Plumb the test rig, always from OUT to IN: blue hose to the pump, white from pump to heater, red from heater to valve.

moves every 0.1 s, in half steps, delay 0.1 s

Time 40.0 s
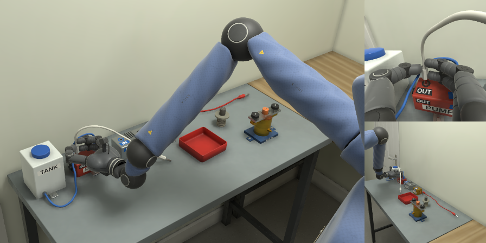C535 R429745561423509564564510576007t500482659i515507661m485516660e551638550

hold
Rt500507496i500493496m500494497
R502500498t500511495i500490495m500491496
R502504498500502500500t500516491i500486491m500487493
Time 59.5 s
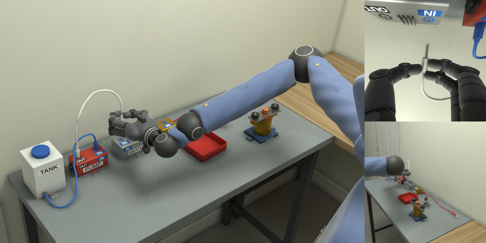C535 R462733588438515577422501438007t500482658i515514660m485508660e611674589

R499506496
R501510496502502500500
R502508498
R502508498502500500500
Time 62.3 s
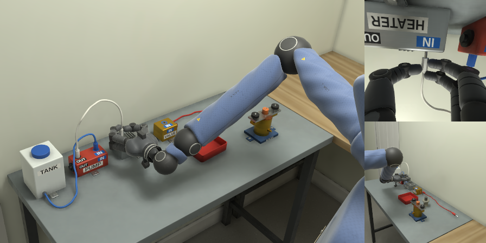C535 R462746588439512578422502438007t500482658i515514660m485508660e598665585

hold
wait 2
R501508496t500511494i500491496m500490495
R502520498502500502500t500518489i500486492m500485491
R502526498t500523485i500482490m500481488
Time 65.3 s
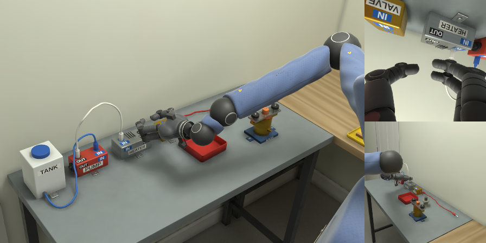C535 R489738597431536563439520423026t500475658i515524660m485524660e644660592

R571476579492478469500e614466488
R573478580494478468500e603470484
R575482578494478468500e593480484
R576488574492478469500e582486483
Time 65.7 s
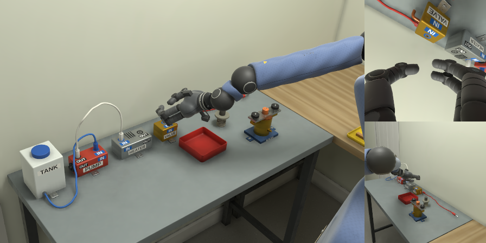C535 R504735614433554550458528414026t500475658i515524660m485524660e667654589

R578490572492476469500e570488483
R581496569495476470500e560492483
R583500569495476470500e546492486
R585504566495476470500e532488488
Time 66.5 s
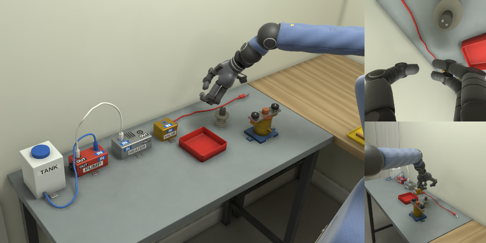C535 R538737642448582524502529404026t500475658i515524660m485524660e684649584

R578516572498478468500e463492509
R574516572498480468500e446502516
R574520572498480466500
R570522573500480465500e420500518
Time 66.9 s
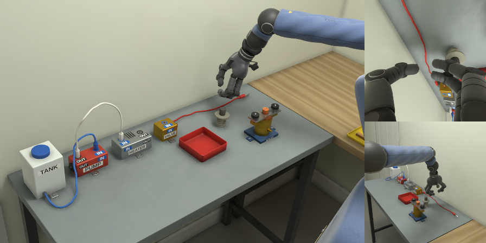C535 R558742660467593512526522406026t500475658i515524660m485524660e676647586

R566524574500480465500e408500518
R564530572500480465500
R559532571502480465500
R555540569504480465500
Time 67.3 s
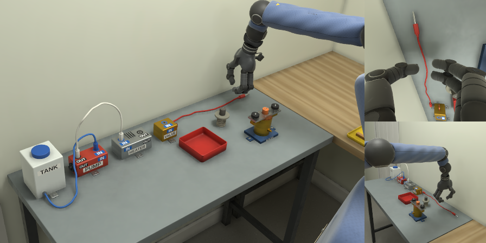C535 R571748674485599508543514411026t500475658i515524660m485524660e663646588

R545544561504480467500
R533546547503482471500
R520542531502486477500
R509534515503492483500
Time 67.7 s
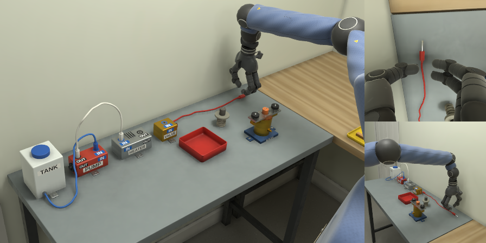C535 R581758687505600507557502418026t500475658i515524660m485524660e637650590

R501522504502496489500
hold
R500500498
hold
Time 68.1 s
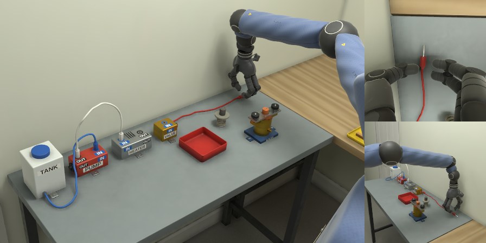C535 R581761688510599507559500419026t500475658i515524660m485524660e632652590

hold
R499498496
R499502496
R500506498
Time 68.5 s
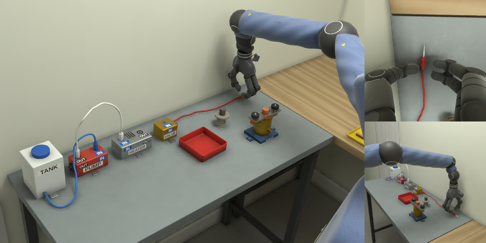C535 R581762688510599508559500419026t500475658i515524660m485524660e631652590

R500506498
R497506496498500502500
R497506496
R499506496
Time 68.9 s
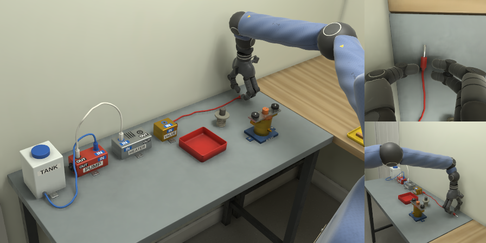C535 R581764688509599507559500419026t500475658i515524660m485524660e631654590

R499504496
R501506496
R501506496
R501506496
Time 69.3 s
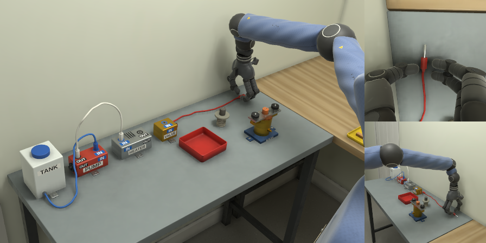C535 R581766688509599507559500419026t500475658i515524660m485524660e631655591

R499506496
R499506496
R499504496
R499502496
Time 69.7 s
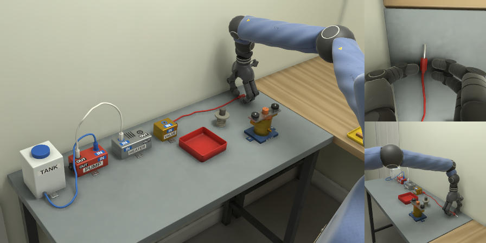C535 R581769688509599507559500419026t500475658i515524660m485524660e630656591

R499502496
R499502494
R497502494
R500494498m500500501
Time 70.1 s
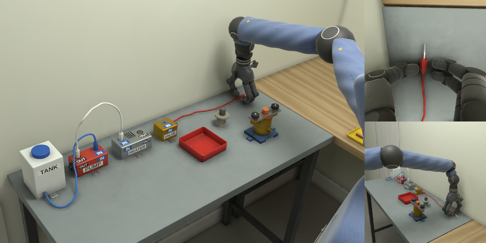C535 R580769688509599507559500419026t500475658i515524660m485523659e630656591

hold
R502496498
R501496496
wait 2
R498498498t500505500i500495500m500495500
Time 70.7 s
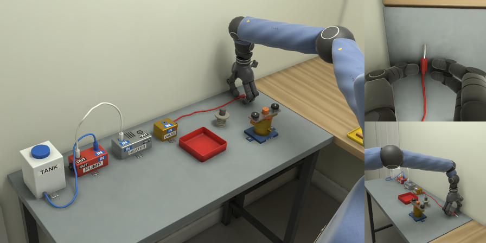C535 R580769688509599507559500419026t500475658i515524660m485523660e630656591

R496498499
Ri500495500
R500498498t500503500i500495500m500496501
Rt500503500i500495500m500496501
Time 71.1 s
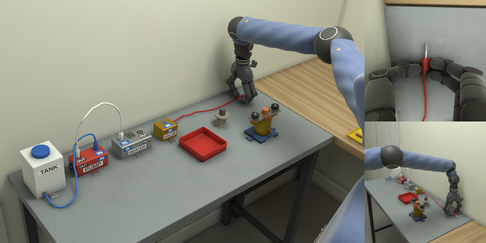C535 R580769688509599507559500419015t500480659i515518660m485518659e629657591

R501498496t500503500i500495500m500496501
Rt500501500i500495500m500495501
Rt500498500i500500499m500495501
Ri500501499m500495500
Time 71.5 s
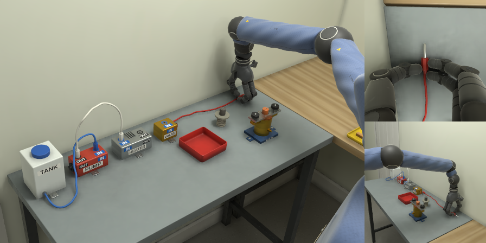C535 R580769688509599507559500419010t500481659i515514661m485512660e629657591

Rm500495500
Rt500503499i500498500m500499500
Rt500507497i500495498m500498498
Rt500510495i500493497m500496497
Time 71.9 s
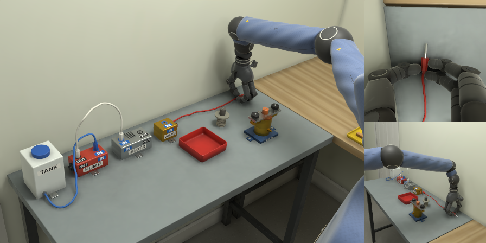C535 R580769688509599507559500419008t500481659i515514660m485509659e629657591

Rt500510495i500492497m500495497
hold
hold
R499484494501504504500m500494497
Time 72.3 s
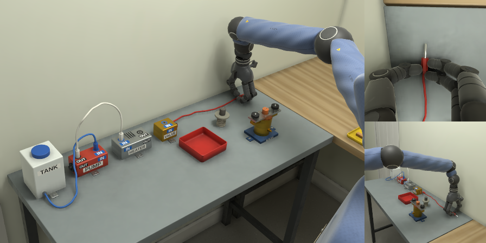C535 R580769688509599507559500419007t500482658i515513660m485510659e629657591

R498468490500506510500
R492444479502508520500
R485426462503508528500
R476418445506510533500
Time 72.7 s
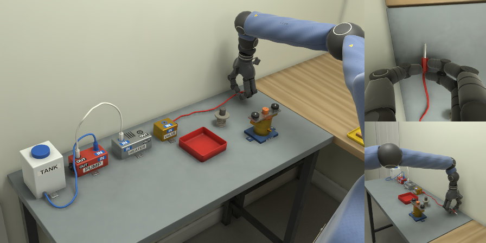C535 R578762686499600508555507416007t500482658i515513660m485510659e639653591

R468420435506510535500
R461422430507508537500
R456426426507506537500e622510478
R458430422507506537500
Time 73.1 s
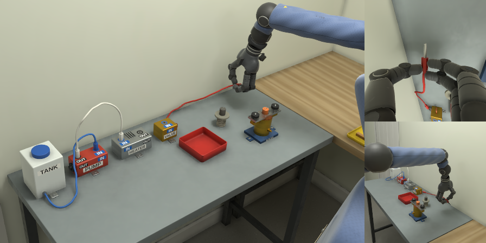C535 R569744671472595515544527414007t500482658i515513660m485510659e676650586

R455430419507506537500
R457432420505506538500
R457434420504506536500
R457434420505506538500
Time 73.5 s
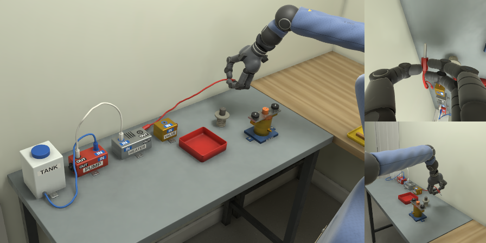C535 R561731657452585521532539414007t500482658i515513660m485510659e692654582

R455434421503504538500e572536473
R460434422501504538500e566532472
R460434422501502540500e560536473
R462434423499502541500e556538474
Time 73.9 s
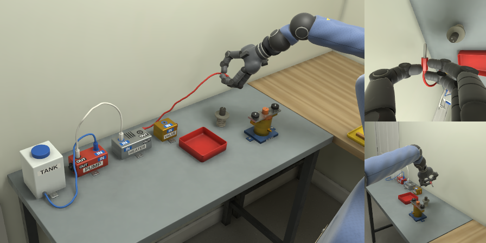C535 R550716639431567526515549414007t500482658i515513660m485510659e711662575

R463436429497500541500e548534475
R463438431497498541500e542534476
R464440433497496541500e539528477
R462440434499496541500e529526483
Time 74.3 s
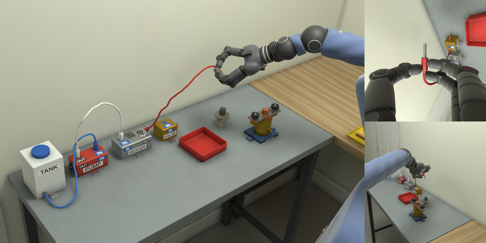C535 R542702624415545525501550413007t500482658i515513660m485510660e719668571

R460442434499494541500
R455448431499492539500
R449454430501492538500
R440460427501494540500
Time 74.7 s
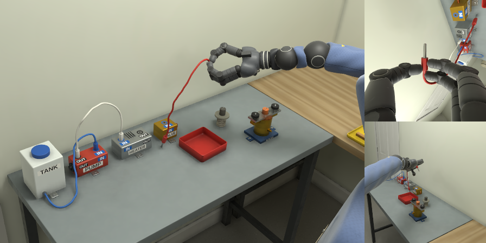C535 R534692612405524522492548413007t500482658i515513660m485510660e722671569

R432472427501496540500
R421496431498502533500e438504539
R414522440490508526500e411506548
R414548452485514519500e400508552
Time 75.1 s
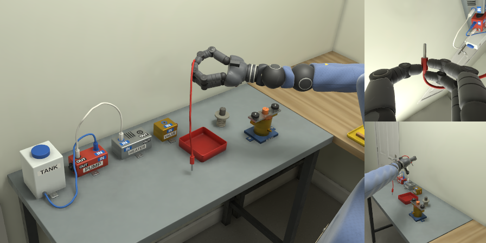C535 R516688597403499523479542412006t500482658i515513660m485510660e708672578

R419570468479520510500
R425576481474522503500
R431584490471522499500
R435586497471520497500e400516532
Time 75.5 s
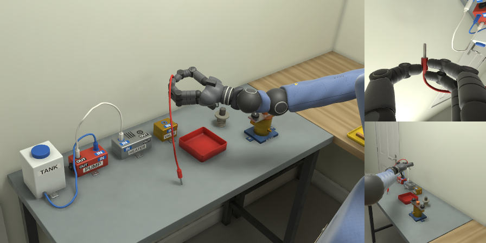C535 R500704593407501537464525410006t500482658i515513660m485510660e685676587

R434586504471520497500e397514528
R433582510473518497500e403518523
R433576514473518497500e408522518
R440566517477514498500e419518514
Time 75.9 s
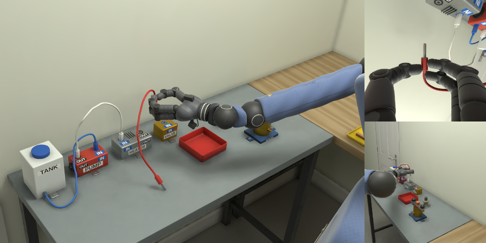C535 R488721595412510547454510412006t500482658i515513660m485510660e669678591

R446546518484510501500
R462528515492508501500
R475512510496504501500
R489502504
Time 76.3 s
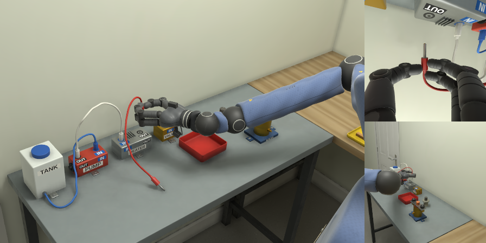C535 R478731599416515552448500415006t500482658i515513660m485510660e654682593

hold
hold
hold
hold
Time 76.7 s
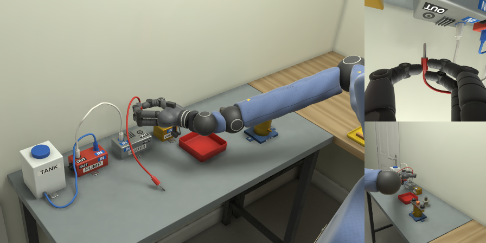C535 R477731600416515552448500415006t500482658i515513660m485510660e652682593

R500498498
R501502496500500502500
R501506494501498504500
R501508494
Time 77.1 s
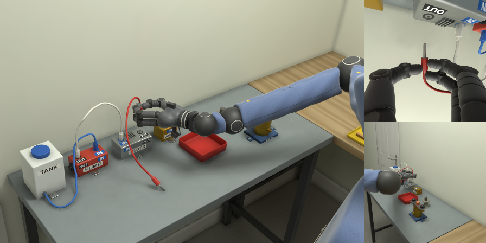C535 R477732600415514551448499414006t500482658i515513660m485510660e652684593

R501508496503498504500
R501508496
R501508496500498502500
R499506496500498502500
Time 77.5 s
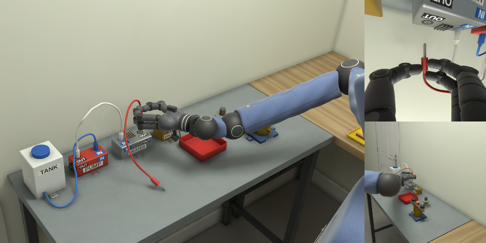C535 R477734599414512550450499414006t500482658i515513660m485510660e652686593

R501508496501498504500
R501508496e496506501
R501508496502498502500
R499506496502498502500
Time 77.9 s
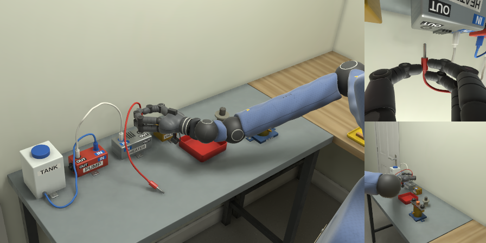C535 R477736599414511549451499413006t500482658i515513660m485510660e652687593

R499508496500498502500
R499508496
R501508496
R501508496
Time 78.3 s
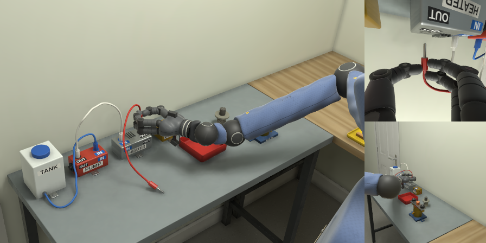C535 R477739599413510548452498413006t500482658i515513660m485510660e652689593

R501508496
R499508496
R500506498500500502500
R500506498
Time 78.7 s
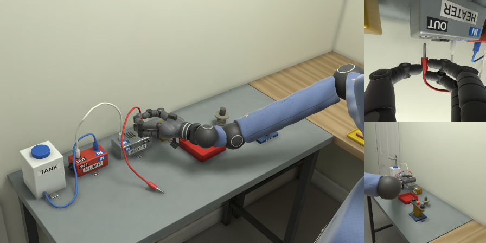C535 R477741599413509548452498412006t500482658i515513660m485510660e651690593

R500506498
R499506496
R501506496
R502506498
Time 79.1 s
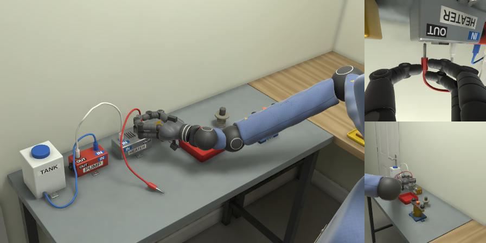C535 R477743598413509548452498412006t500482658i515513660m485510660e651692593

R500506498
R500506498
R500506498
R500506498e494502501
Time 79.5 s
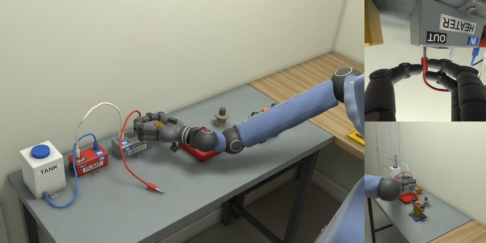C535 R477745599413509548452498412006t500482658i515513660m485510660e650693592

R500506498
R499506496
R501506496
hold
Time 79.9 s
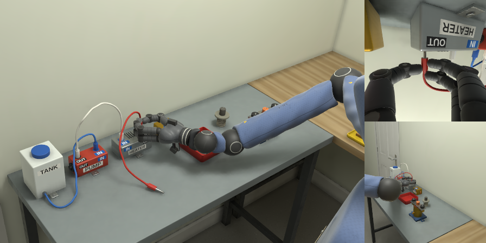C535 R477746599413509548452498413006t500482658i515513660m485510660e649693593

R500498498
hold
hold
hold
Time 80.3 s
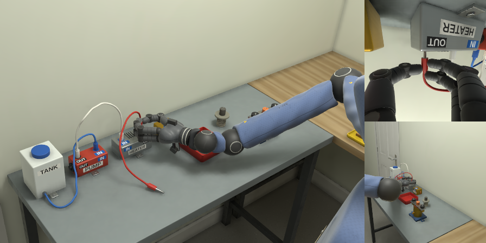C535 R477746599413509548452498413006t500483658i515513660m485510660e650693593

hold
hold
R499510496502498500500t500511495i500491496m500491496
R499522496t500518490i500485492m500486492
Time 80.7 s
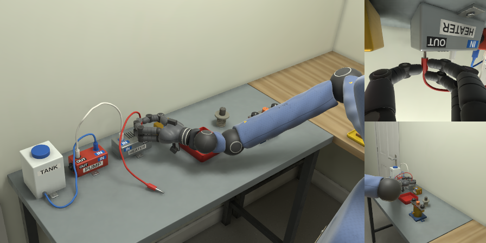C535 R477746599412509548452498412006t500483658i515513660m485510660e650693592

R502530498t500523485i500481488m500481488
R502528498t500523485i500480488
R501536496500500498500
R501542496m500481488
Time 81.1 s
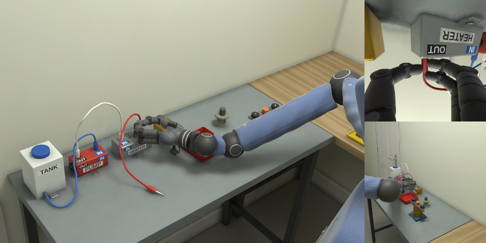C535 R477750599412509547452499412005t500484658i515513660m485509660e649696592

R499542496t500523484e489520498
R501540496e487518498
R499532496
R499520496
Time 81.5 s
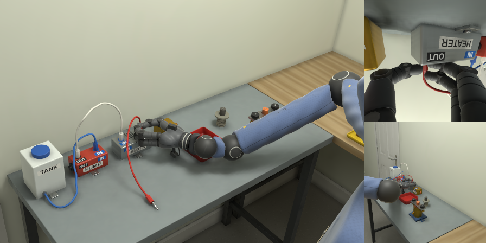C535 R477751599412508547453498412004t500484658i515513660m485509659e648696592

R499510496
R501502496
R499500496
hold
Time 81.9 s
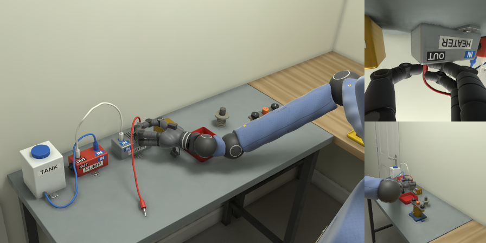C535 R477751599412510547453498412004t500484658i515513660m485509659e649696592

hold
hold
hold
R501496496t500521486i500482489m500484490
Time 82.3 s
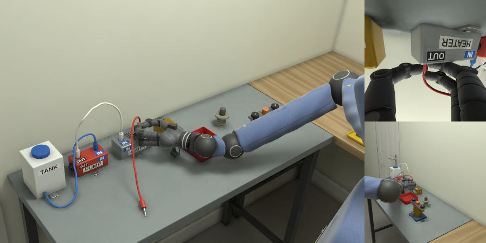C535 R477751599412509547453498412004t500484659i515513660m485509659e649696592

R503492493t500510493i500493495m500496496
R512490488498502498500t500496500i500506499m500510500
R527484479493502495500t500491502i500510500m500515501e525480502
R546478461486502488500t500490501i500511500m500515501e545464502
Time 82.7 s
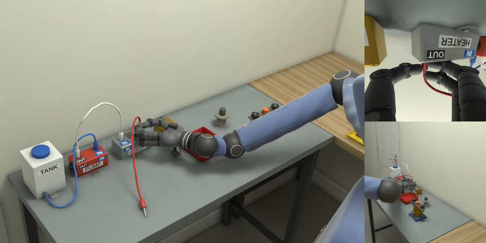C535 R479750598413511548452497412009t500482658i515515659m485513659e650695592

R554476452479502485500t500494500i500507501m500508501e562454497
R547478445475500484500e556454496
R535484443473496485500e546452496
R524490441469492483500t500501500m500499500e530452497
